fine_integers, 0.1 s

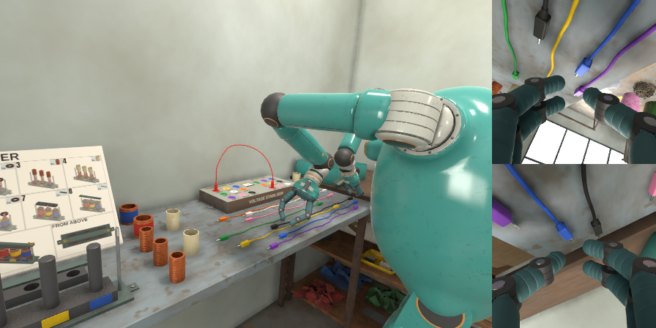R 355 -300 57, 6 -68 -73, 91 -26 31, 16, tips 0 -17 145, 12 17 147, -12 16 146. L 345 173 58, 3 69 -73, -90 -30 -32, 17, tips 0 18 145, 12 -17 147, -12 -16 146. Base. Camera -166 860 411, 71 -67 -21, -68 -73 5
35477,-30010,5725,20343,13554,-4679,1641,0,-1715,14531,1152,1682,14668,-1152,1590,14612,34495,17280,5767,-20617,13074,4812,1698,0,1758,14516,1152,-1688,14678,-1152,-1612,14647,0,0,0

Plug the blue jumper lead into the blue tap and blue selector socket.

35132,-31181,3825,20414,13467,-4689,1656,0,-1643,14529,1151,1731,14672,-1152,1624,14623,34107,18415,3766,-20656,13036,4815,1701,0,1734,14519,1151,-1729,14661,-1151,-1624,14643,0,1,0
